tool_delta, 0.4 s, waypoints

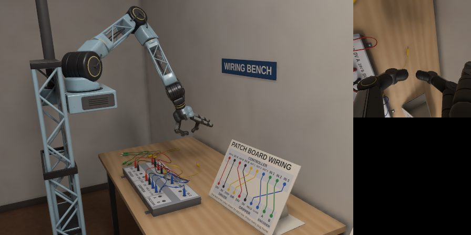R 52 535 1766, 28 93 24, 94 -32 14, 16, tips 0 -21 158, 30 125 157, 0 19 160, -30 124 158. Base. Camera 765, -1 24 97, 100 5 0

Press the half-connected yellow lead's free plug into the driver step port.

R511523526516551507501t500500501i500500500m500500500r500501500 B500500499
